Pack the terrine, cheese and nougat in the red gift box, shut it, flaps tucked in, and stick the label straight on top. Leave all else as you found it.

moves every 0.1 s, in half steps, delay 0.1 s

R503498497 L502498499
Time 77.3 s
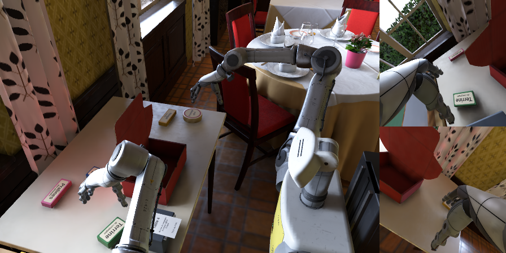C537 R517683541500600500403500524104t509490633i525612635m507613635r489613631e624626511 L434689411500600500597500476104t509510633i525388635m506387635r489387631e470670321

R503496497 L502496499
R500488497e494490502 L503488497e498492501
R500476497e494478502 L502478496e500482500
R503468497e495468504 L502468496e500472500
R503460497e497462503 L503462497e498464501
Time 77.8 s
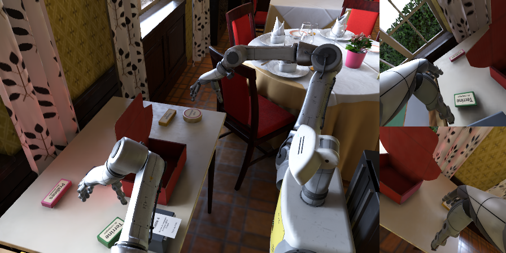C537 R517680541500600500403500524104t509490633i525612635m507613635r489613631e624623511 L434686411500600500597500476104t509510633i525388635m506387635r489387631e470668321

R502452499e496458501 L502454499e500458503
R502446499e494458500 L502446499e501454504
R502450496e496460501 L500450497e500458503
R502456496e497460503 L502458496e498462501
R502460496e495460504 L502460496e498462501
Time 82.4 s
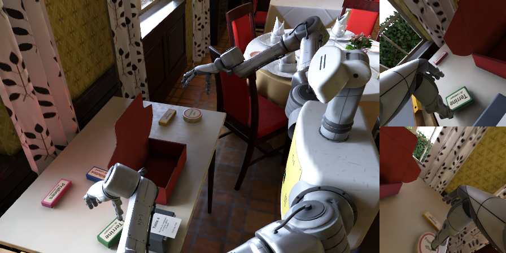C537 R505690575470595499405470508104t509490633i525612635m507613635r489613631e616610544 L432706413500600500583500444088t510501634i524397637m506396635r489395631e472657311

R483580541500520466500e405520522 L503510497500502500500t499505499i500495498m500498500
R485566534499516472500e414524516 Li500496498
R491550526499512477500e431518509
R498522513501508489500
Li501496498
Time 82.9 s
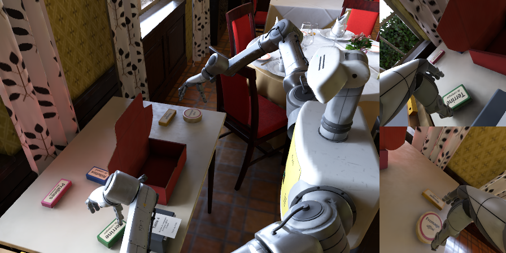C537 R502710586498600500403499523104t509490633i525612635m507613635r489613631e594614549 L432711414500600500581500442088t510501634i524397637m506396635r489395631e473660311

L502496496i501496498
R503496497500500500500 Li501495498
Lt500496501i500492498m500501500
L500504500t500497500r500502500
R500496497 L502536499t501494500i500497498m500505500r500505500
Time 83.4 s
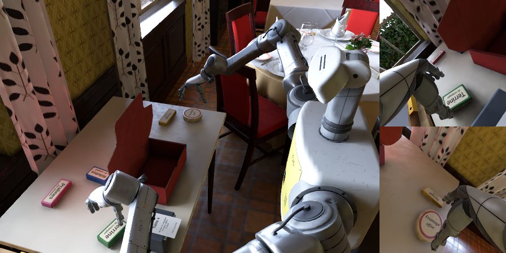C537 R502711587500600500403500525104t509490633i525612635m507613635r489613631e592614549 L432710413500600500581500442089t510501634i525396637m506396635r489395631e473659311

L503570497501498502500t501493500i500504499m500508500r500508500
L502586496t502491500i500508499m500510500r500510500e515552508
L502584496t502489500i500509500m500511500r500511500
L503562497t502489500i500510500m500511500r500511500
L502538496500498500500t502489500i500511500m500511500r500511500
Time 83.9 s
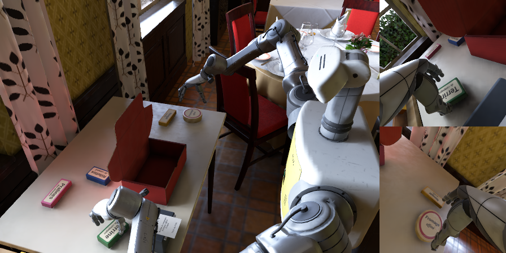C537 R502710587500600500403500525104t509490633i525612635m507613635r489613631e592614549 L432728414500600500582500442070t512490634i525399635m506407635r489407631e476670312

L503516497t501491500i500511500m500511500r500511500
Lt499503500i500511500m500499500r500499500
L502502496i500511500r500498500
Lt500498500i500501500m500502499r500501500
Lt502480497i500506499m500508498
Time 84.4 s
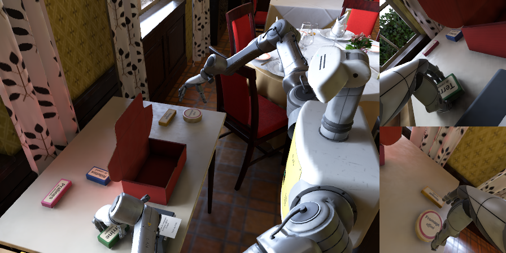C537 R502711587500600500403500525104t509490633i525612635m507613635r489613631e592614549 L432733413500600500582500443057t512487634i525415635m506413636r489413631e477673313

Lt503463492i499513498m500513498r500505499
Lt504457488i499520496m500513497r500506499
Lt504459488m500514497r500507499
Lt504458487i498523495m500516496
Lt504459487
Lt504459487
Lt504459487
L503496497t504459487
Lt504459488
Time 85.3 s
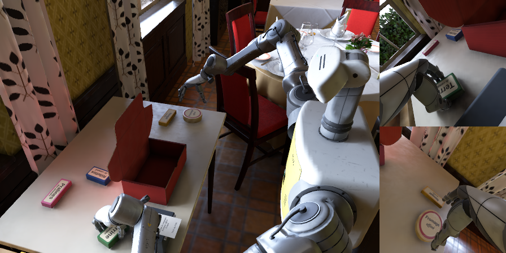C537 R502711587500600500403500525104t509490633i525612635m507613635r489613631e592614549 L432733413500600500582500443052t513483634i525415635m507415635r489415631e477673313

Lt504460488i499522495
Lt504460489
Lt504461489i498521496m499515497
Lt504462489i498520496r500506499
L502484499t503463490
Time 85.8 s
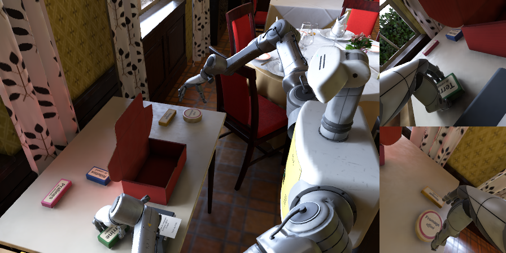C537 R502711587500600500403500525104t509490633i525612635m507613635r489613631e592614549 L432733413500600500582500443052t513483634i525416635m507415635r489415631e477673312

L503462497t503463490
L511440506500498500500t503463490i499519496
L527426522500494500500t503463490e480466517
L541424536500490500500t503464491i499519497m500514497e478468532
L553430546500486500500t503464491
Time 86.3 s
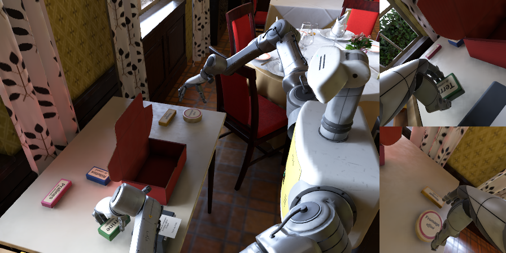C537 R502710587500600500403500525104t509490633i525612635m507613635r489613631e592614549 L435722415500600500584500445052t513483634i525416635m506415635r489415631e475668313

L560440557500486500500t503464491
L559448562499488498500t503464491
L555458569499488498500t503464491i498518497
L548466577500486500500t503464491e489494600
L541476587500486500500t503463490e494494609
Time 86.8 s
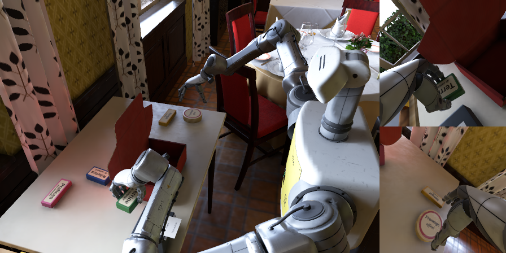C537 R502711587500600500403500525104t509490633i525612635m507613635r489613631e592614549 L449707431500600500590500456052t513484634i525416635m506416636r489415631e470665330

L536486590498488501500t503463490e502498612
L529492591498488501500t503463490i499519496e509498611
L525494593500488500500t503462490e515496609
L521496582501490502500t503462489e519496595
L518498567501492502500t503462489e520496578
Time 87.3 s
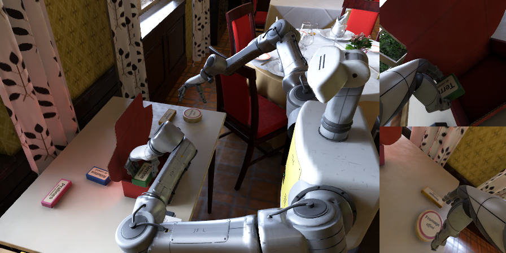C537 R502711587500600500403500525104t509490633i525612635m507613635r489613631e592614549 L458704457500600500595500468052t513484634i525416635m506416636r489415631e471664360

L511496541t503462489e513494549
L505496515t503462489m500514496
Lt503462489
L502498496t503462489
Lt503462489
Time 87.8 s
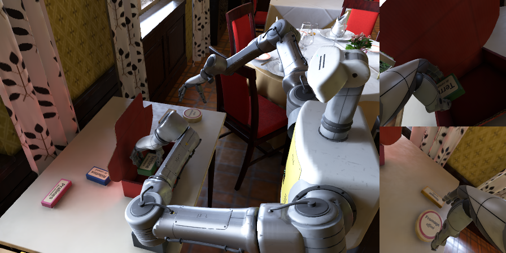C537 R502711587500600500403500525104t509490633i525612635m507613635r489613631e592614549 L460704467500600500596500471052t513484634i525416635m507416635r489415631e474663371

Lt503462489
L502502499t503462489
L500530497500498500500t503462489
L502560496t503461489
L502574496t503461489
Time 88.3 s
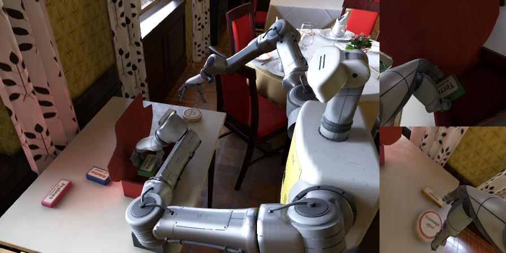C537 R502711587500600500403500525104t509490633i525612635m507613635r489613631e593614549 L460707467500600500596500472052t513484634i525416635m507416635r489415631e475665371

L500574497t503462489
L503572497t503462489e515534503
L503566497t503462489e514528501
L502548496t503462489e511522501
L502530496t503462489e508516501
